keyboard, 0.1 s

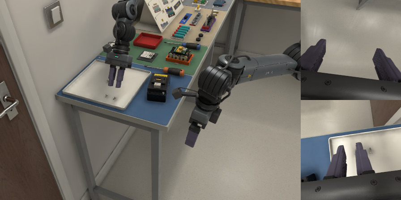R -150 660 891, -21 83 -51, -93 -1 36, 22. L 137 633 603, -12 99 9, 47 -2 88, 94. Base. Camera 742, -1 64 77, 100 1 0

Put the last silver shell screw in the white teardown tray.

R> d20 r2 s2 i3 q1 l1
